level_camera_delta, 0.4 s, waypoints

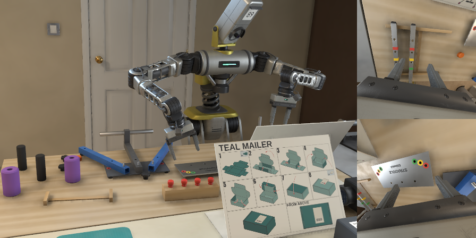R 50 578 1479, 30 95 11, -91 32 -27, 93. L 483 501 1719, -12 99 -4, -97 -12 -19, 57. Base. Camera 670, 1 28 96, 100 -4 0

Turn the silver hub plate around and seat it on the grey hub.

R507500494499497497500 L408528433498494509530 B500500500
